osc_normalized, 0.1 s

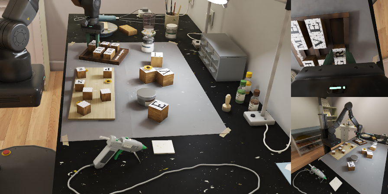R 396 365 44, 0 0 -100, -93 37 0, 37. Base. Camera 371 -1443 764, 15 86 -49, 99 -15 5

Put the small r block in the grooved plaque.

[-0.001, 0.002, -0.004, -0.002, -0.001, -0.006, 0.50, 0.000, 0.000, 0.000]
